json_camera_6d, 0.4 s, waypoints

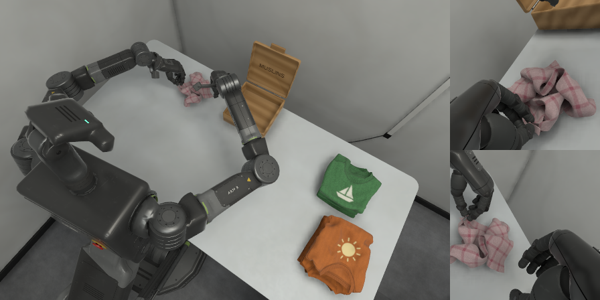R -42 -244 1139, -13 34 93, -13 -94 33, 30, tips 15 24 124, 21 70 125, 4 70 125, -13 70 121, -28 72 110. L -214 -303 1251, 4 48 88, -91 37 -16, 0, tips 17 -46 122, 22 -60 126, 4 -54 124, -12 -53 121, -28 -54 109. Base. Camera 1072, -1 -41 -91
{"right": {"position": [-0.042, -0.244, 1.139], "rotation": [-0.983, 0.072, -0.169, -0.125, -0.937, 0.327], "gripper": 0.030, "thumb": [0.015, 0.024, 0.124], "index": [0.021, 0.070, 0.125], "middle": [0.004, 0.070, 0.125], "ring": [-0.013, 0.070, 0.121], "little": [-0.028, 0.072, 0.110]}, "left": {"position": [-0.214, -0.303, 1.251], "rotation": [0.404, 0.793, -0.455, -0.914, 0.372, -0.164], "gripper": 0.000, "thumb": [0.017, -0.046, 0.122], "index": [0.022, -0.060, 0.126], "middle": [0.004, -0.054, 0.124], "ring": [-0.012, -0.053, 0.121], "little": [-0.028, -0.054, 0.109]}, "base": [0.000, 0.000, 0.000]}

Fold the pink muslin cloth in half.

{"right": {"position": [-0.109, -0.244, 1.171], "rotation": [-0.983, 0.068, -0.173, -0.121, -0.938, 0.323], "gripper": 0.027, "thumb": [0.015, 0.028, 0.124], "index": [0.021, 0.070, 0.125], "middle": [0.004, 0.069, 0.125], "ring": [-0.013, 0.070, 0.121], "little": [-0.028, 0.071, 0.110]}, "left": {"position": [-0.214, -0.303, 1.252], "rotation": [0.405, 0.793, -0.456, -0.914, 0.372, -0.164], "gripper": 0.000, "thumb": [0.016, -0.054, 0.119], "index": [0.020, -0.051, 0.123], "middle": [0.004, -0.052, 0.123], "ring": [-0.012, -0.054, 0.121], "little": [-0.028, -0.054, 0.109]}, "base": [0.000, 0.000, 0.000]}
